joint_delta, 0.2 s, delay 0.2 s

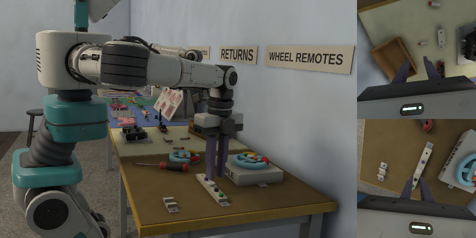R joints 58 95 -64 117 -90 84 -71, 327 -455 58, 0 0 -100, 100 6 0, 23. L joints 99 14 -102 68 -78 84 -53, 548 71 95, 0 0 -100, -96 27 0, 48. Torso joints 312. Base. Camera -132 -1104 379, 45 86 -22, 89 -46 4

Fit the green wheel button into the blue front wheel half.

R536534437449505473416500 L500500500500499500500500 B500500500
